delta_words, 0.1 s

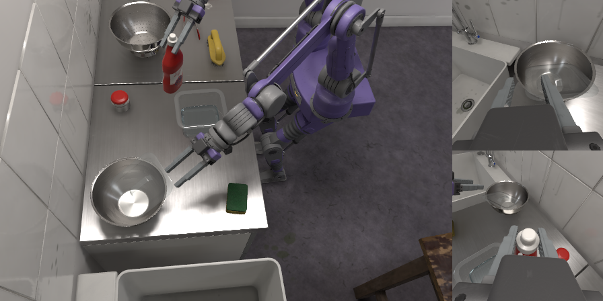R -102 790 796, -45 56 -70, -85 -4 52, 30. L -70 931 450, -71 51 -48, -55 0 83, 42. Camera 1129, 7 86 50, 100 -8 0

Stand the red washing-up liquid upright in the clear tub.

R right 47 down 7 near 26 ccw 1 tipright 1 close 30 L right 0 tipaway 0
